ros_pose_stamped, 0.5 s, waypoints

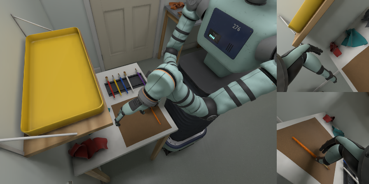R 378 17 43, 0 0 -100, 100 0 0, 21, tips 13 22 104, 17 56 105, 3 57 105. L 547 123 245, 0 0 -100, -100 0 0, 81, tips 13 10 103, 18 -89 104, 3 -90 105. Base. Camera 626 338 709, -26 -54 -80, -92 40 3
right_pose: {position: {x: 0.3781, y: 0.0167, z: 0.0427}, orientation: {x: -0.707, y: -0.707, z: -0.001, w: 0.000}}
right_gripper: {position: 0.0211}
right_thumb: {thumb_x: 0.0126, thumb_y: 0.0224, thumb_z: 0.1043}
right_index: {index_x: 0.0173, index_y: 0.0557, index_z: 0.1052}
right_middle: {middle_x: 0.0031, middle_y: 0.0566, middle_z: 0.1053}
left_pose: {position: {x: 0.5474, y: 0.1232, z: 0.2448}, orientation: {x: 0.707, y: -0.707, z: -0.001, w: 0.000}}
left_gripper: {position: 0.0806}
left_thumb: {thumb_x: 0.0128, thumb_y: 0.0103, thumb_z: 0.1033}
left_index: {index_x: 0.0178, index_y: -0.0890, index_z: 0.1043}
left_middle: {middle_x: 0.0034, middle_y: -0.0895, middle_z: 0.1053}
base: {forward: 0.0000, left: 0.0000, turn_left: 0.000}

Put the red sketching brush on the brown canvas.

right_pose: {position: {x: 0.3901, y: -0.0015, z: 0.0653}, orientation: {x: -0.707, y: -0.707, z: 0.000, w: -0.001}}
right_thumb: {thumb_x: 0.0127, thumb_y: 0.0218, thumb_z: 0.1042}
right_index: {index_x: 0.0177, index_y: 0.0563, index_z: 0.1053}
right_middle: {middle_x: 0.0030, middle_y: 0.0572, middle_z: 0.1055}
left_pose: {position: {x: 0.5474, y: 0.1233, z: 0.2448}, orientation: {x: 0.707, y: -0.707, z: -0.001, w: 0.000}}
base: {forward: 0.0003, left: 0.0001, turn_left: 0.000}
